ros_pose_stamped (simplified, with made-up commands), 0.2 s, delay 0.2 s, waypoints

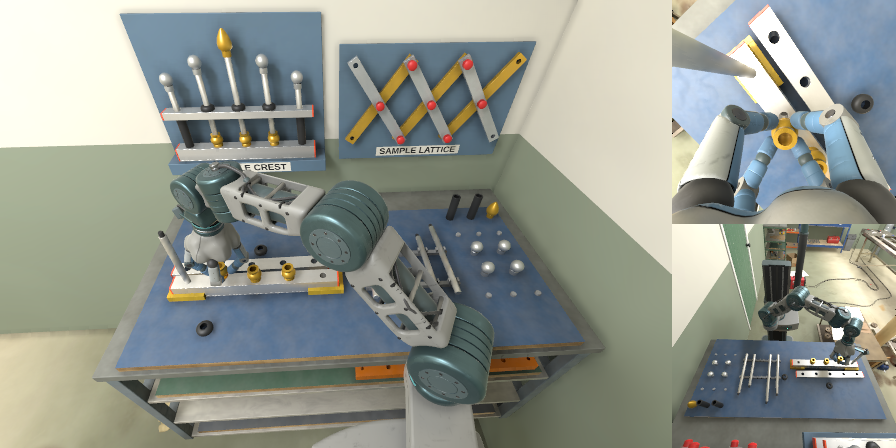R 497 407 109, 10 14 -98, 15 -98 -13, 28, tips 0 -23 157, 24 0 157, 0 25 157, -23 0 157. Base. Head -4 43. Camera 23 158 683, 73 -5 -68, -6 -100 0
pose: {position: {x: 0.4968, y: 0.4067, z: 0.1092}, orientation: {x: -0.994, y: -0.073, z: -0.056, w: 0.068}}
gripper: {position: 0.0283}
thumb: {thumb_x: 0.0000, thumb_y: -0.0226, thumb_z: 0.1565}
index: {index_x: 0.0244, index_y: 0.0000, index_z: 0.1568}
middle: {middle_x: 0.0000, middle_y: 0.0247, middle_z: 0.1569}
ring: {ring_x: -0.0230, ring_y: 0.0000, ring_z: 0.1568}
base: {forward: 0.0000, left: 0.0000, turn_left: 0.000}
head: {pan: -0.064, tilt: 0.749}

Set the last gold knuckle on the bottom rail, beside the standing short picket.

pose: {position: {x: 0.4989, y: 0.4094, z: 0.1044}, orientation: {x: -0.994, y: -0.073, z: -0.055, w: 0.066}}
gripper: {position: 0.0141}
thumb: {thumb_x: 0.0000, thumb_y: -0.0122, thumb_z: 0.1514}
index: {index_x: 0.0071, index_y: 0.0000, index_z: 0.1488}
middle: {middle_x: 0.0000, middle_y: 0.0073, middle_z: 0.1485}
ring: {ring_x: -0.0065, ring_y: 0.0000, ring_z: 0.1486}
base: {forward: 0.0000, left: 0.0000, turn_left: 0.001}
